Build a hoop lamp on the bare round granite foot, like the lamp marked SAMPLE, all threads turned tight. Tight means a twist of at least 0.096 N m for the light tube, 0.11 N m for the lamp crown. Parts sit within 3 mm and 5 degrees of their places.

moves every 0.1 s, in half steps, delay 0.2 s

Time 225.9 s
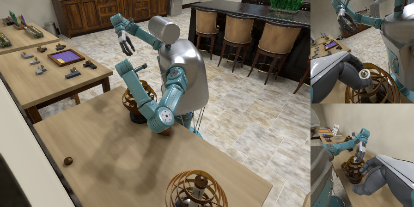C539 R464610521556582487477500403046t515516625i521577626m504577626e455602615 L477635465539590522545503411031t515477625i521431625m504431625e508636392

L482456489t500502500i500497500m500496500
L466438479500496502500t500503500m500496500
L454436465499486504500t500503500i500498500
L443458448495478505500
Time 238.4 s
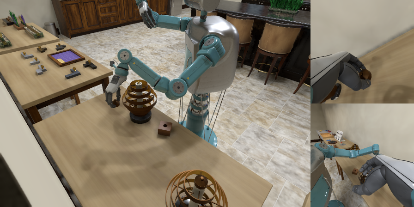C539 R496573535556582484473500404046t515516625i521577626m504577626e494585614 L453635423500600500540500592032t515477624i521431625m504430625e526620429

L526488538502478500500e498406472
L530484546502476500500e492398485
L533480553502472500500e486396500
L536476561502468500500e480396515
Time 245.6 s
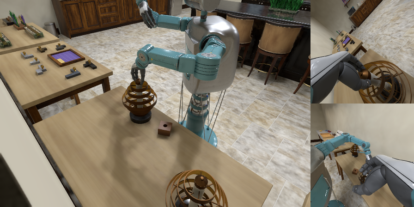C539 R496573536556582484473500404046t515516625i521577626m504577626e494585614 L478630465500600499548499412032t516477624i520431625m505430625e548580406

L499502496502612500500
L499502496502612500500e412500555
L500504498500612500500
L498504498500612500500e422492567
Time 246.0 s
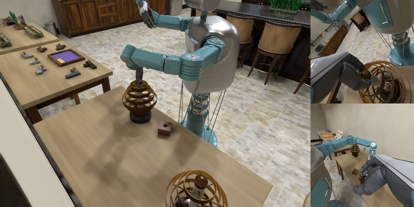C539 R496573536556582484473500404046t515516625i521577626m504577626e494585614 L479630465500600500481500402032t515477624i521431625m505429625e537582412

L498504498500612498500
L498502498500612498500t501481495e438492569
L498504500500612500500e450472565
L498504500500612500500e463450561
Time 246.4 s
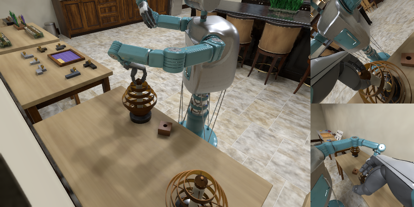C539 R496573536556582484473500404046t515516625i521577626m504577626e494585614 L478631464500600501411500455032t514477624i521431625m505429625e518581429

L498502500498612500500e474454551
L498502500498592498500
L498502500500550498500t502480495
L500502500
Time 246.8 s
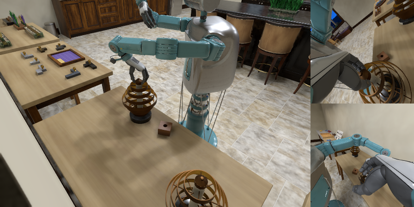C539 R496573536556582484473500404046t515516625i521577626m504577626e494585614 L478631464500600500404500529032t514477624i521431625m505429625e513573438

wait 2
Lt502484496i499510497m500507498
Lt501494499i500504499m500503499
Lt500501500i500499500m500499500
L500502500500496500500t500501500i500499500
L500502502500484500500t500501500i500498500m500498500e502496500
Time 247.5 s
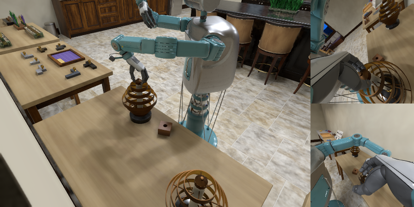C539 R496573536556582484473500404046t515516625i521577626m504577626e494585614 L478631464500600500407500536033t515478624i521431625m505429625e513573438

L503500504500468500500t500502500i500498500m500497500
L503498504500438500500t500504500i500494500m500495500
L502500502500410498500t500505500i500494500e516510473
L500500500500398500500t500503500i500496500m499498500
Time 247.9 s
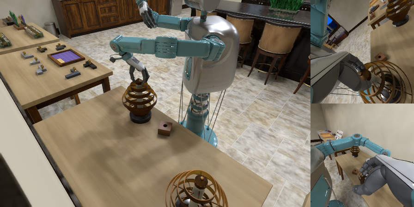C539 R496573536556582484473500404046t515516625i521577626m504577626e494585614 L478631465500600500401500511040t515482624i522427625m505425625e513573437

L500500500500396500500t500501500e535502452
L500500500500396500500t500499500
L500500500500396500500e557498438
L500500502502396500500
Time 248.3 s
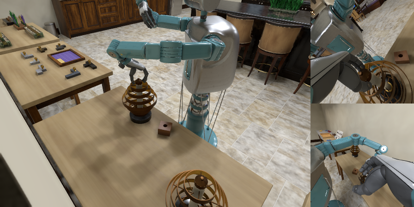C539 R496573536556582484473500404046t515516625i521577626m504577626e494585614 L478631465500600499420500440046t515484624i522423625m504423625e520574427

L500498502502396500500
L500498500500396500500e580494444
L500500500500396500500
L500500500500398502500
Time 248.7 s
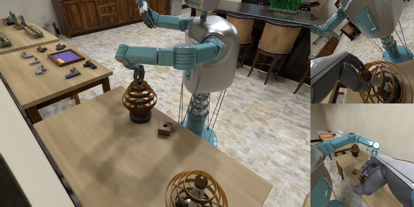C539 R496573535556581484473500404046t515516625i521577626m504577626e494585614 L478631465500600499485500401045t515483624i522423625m504423625e535574415

L498500500500402502500
L498498502502408500500
L498498502502416500500
L500500500502420500500
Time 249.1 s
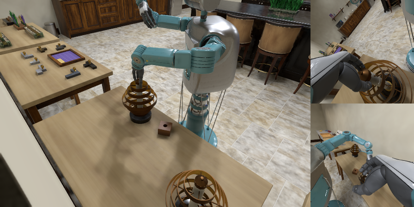C539 R496573535556581484473500404046t515516625i521577626m504577626e494585614 L478631465500600499546499411045t515483624i522423625m504423625e546573408

L500500500500420500500e515506493
L498500500500420500500e501524494
L498500498500416500500e486526498
L497500496500408502500
